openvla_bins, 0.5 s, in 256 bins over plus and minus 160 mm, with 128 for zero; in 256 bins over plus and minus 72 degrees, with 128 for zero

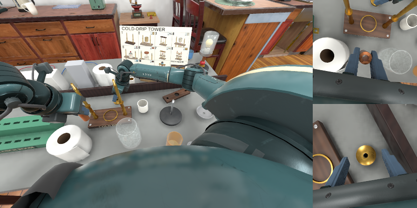R -230 -51 675, -44 53 72, 14 -76 64, 67. L -251 27 385, -2 26 96, 100 -3 3, 22. Base. Head -38 50. Camera 540, 0 -64 -77

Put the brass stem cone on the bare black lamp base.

121 149 154 128 127 128 155 128 128 128 128 128 128 37 128 128 128 128 128
